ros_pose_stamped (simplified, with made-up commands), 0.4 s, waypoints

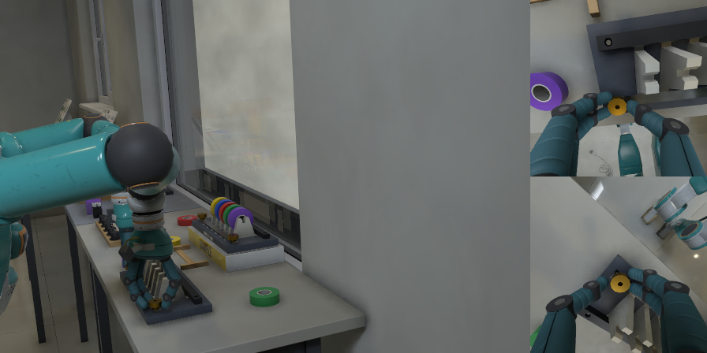R 397 -155 39, 0 -1 -100, -69 72 0, 27, tips 0 -23 146, 12 22 147, -12 21 146. L 395 96 41, 0 0 -100, -17 -98 -1, 19, tips 0 19 145, 12 -17 146, -12 -17 146. Base. Camera 182 -1313 487, 36 91 -18, 92 -38 -6
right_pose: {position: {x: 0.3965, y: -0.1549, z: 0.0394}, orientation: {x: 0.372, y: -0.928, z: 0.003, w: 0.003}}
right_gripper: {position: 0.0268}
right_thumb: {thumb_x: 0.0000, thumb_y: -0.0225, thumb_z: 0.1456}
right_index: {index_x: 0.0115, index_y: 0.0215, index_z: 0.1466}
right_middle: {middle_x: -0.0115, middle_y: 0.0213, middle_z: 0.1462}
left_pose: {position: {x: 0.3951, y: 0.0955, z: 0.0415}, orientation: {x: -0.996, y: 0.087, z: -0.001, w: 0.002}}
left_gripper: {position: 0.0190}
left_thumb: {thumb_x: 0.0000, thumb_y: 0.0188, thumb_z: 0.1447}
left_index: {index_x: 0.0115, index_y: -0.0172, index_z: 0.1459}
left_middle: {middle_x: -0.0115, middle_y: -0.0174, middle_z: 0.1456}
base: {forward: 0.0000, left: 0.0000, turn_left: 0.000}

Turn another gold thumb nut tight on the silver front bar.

right_pose: {position: {x: 0.3966, y: -0.1549, z: 0.0395}, orientation: {x: 0.372, y: -0.928, z: 0.004, w: 0.003}}
right_gripper: {position: 0.0260}
right_index: {index_x: 0.0115, index_y: 0.0210, index_z: 0.1466}
right_middle: {middle_x: -0.0115, middle_y: 0.0214, middle_z: 0.1471}
left_pose: {position: {x: 0.3950, y: 0.0960, z: 0.0414}, orientation: {x: -0.878, y: 0.478, z: -0.001, w: 0.003}}
left_gripper: {position: 0.0014}
left_thumb: {thumb_x: 0.0000, thumb_y: 0.0065, thumb_z: 0.1402}
left_index: {index_x: 0.0115, index_y: -0.0078, index_z: 0.1428}
left_middle: {middle_x: -0.0115, middle_y: -0.0087, middle_z: 0.1432}
base: {forward: 0.0001, left: 0.0002, turn_left: 0.000}
